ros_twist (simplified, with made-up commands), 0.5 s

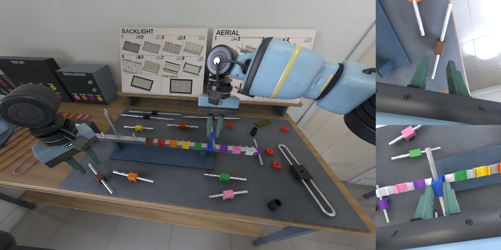R 505 -46 138, -29 1 -96, 1 100 1, 17. L 382 328 84, -4 -4 -100, -85 52 2, 30. Base. Camera 210 8 430, 74 8 -67, 10 -99 0

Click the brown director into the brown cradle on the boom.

right_twist: {linear: {x: -0.001, y: 0.000, z: -0.006}, angular: {x: 0.00, y: 0.00, z: 0.00}}
right_gripper: {position: 0.000}
left_twist: {linear: {x: -0.010, y: -0.014, z: -0.023}, angular: {x: 0.04, y: -0.07, z: 0.00}}
left_gripper: {position: 0.030}
cmd_vel: {linear: {x: 0.000, y: 0.000}, angular: {z: 0.000}}
